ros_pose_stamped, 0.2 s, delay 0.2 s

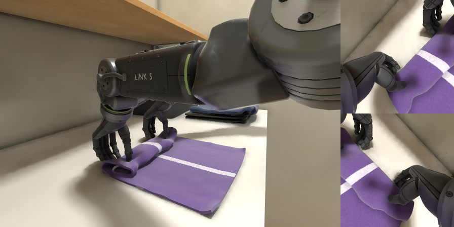R 550 18 22, -20 7 -98, 97 15 -19, 36, tips 12 15 104, 18 63 105, 3 63 105, -10 64 102, -23 65 92. L 556 174 21, -20 -5 -98, -96 19 19, 36, tips 13 -15 104, 18 -63 105, 3 -64 105, -10 -64 102, -23 -66 92. Base. Camera 260 481 220, 45 -86 -22, -89 -46 -1
right_pose: {position: {x: 0.5505, y: 0.0184, z: 0.0224}, orientation: {x: -0.651, y: -0.752, z: 0.043, w: 0.099}}
right_gripper: {position: 0.0355}
right_thumb: {thumb_x: 0.0125, thumb_y: 0.0149, thumb_z: 0.1043}
right_index: {index_x: 0.0179, index_y: 0.0630, index_z: 0.1053}
right_middle: {middle_x: 0.0033, middle_y: 0.0630, middle_z: 0.1051}
right_ring: {ring_x: -0.0105, ring_y: 0.0637, ring_z: 0.1024}
right_little: {little_x: -0.0231, little_y: 0.0651, little_z: 0.0918}
left_pose: {position: {x: 0.5558, y: 0.1738, z: 0.0213}, orientation: {x: 0.633, y: -0.767, z: -0.043, w: 0.095}}
left_gripper: {position: 0.0360}
left_thumb: {thumb_x: 0.0127, thumb_y: -0.0146, thumb_z: 0.1041}
left_index: {index_x: 0.0177, index_y: -0.0629, index_z: 0.1050}
left_middle: {middle_x: 0.0034, middle_y: -0.0635, middle_z: 0.1050}
left_ring: {ring_x: -0.0103, ring_y: -0.0636, ring_z: 0.1020}
left_little: {little_x: -0.0228, little_y: -0.0658, little_z: 0.0921}
base: {forward: 0.0000, left: 0.0000, turn_left: 0.000}

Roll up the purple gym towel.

right_pose: {position: {x: 0.5511, y: 0.0187, z: 0.0175}, orientation: {x: -0.651, y: -0.752, z: 0.042, w: 0.098}}
right_gripper: {position: 0.0351}
right_thumb: {thumb_x: 0.0127, thumb_y: 0.0156, thumb_z: 0.1044}
right_index: {index_x: 0.0178, index_y: 0.0630, index_z: 0.1053}
right_middle: {middle_x: 0.0033, middle_y: 0.0631, middle_z: 0.1051}
right_ring: {ring_x: -0.0105, ring_y: 0.0635, ring_z: 0.1024}
right_little: {little_x: -0.0232, little_y: 0.0657, little_z: 0.0918}
left_pose: {position: {x: 0.5558, y: 0.1744, z: 0.0155}, orientation: {x: 0.634, y: -0.767, z: -0.043, w: 0.095}}
left_gripper: {position: 0.0346}
left_thumb: {thumb_x: 0.0128, thumb_y: -0.0158, thumb_z: 0.1042}
left_index: {index_x: 0.0177, index_y: -0.0621, index_z: 0.1050}
left_middle: {middle_x: 0.0034, middle_y: -0.0631, middle_z: 0.1051}
left_ring: {ring_x: -0.0104, ring_y: -0.0635, ring_z: 0.1020}
left_little: {little_x: -0.0228, little_y: -0.0659, little_z: 0.0921}
base: {forward: 0.0001, left: 0.0000, turn_left: 0.000}
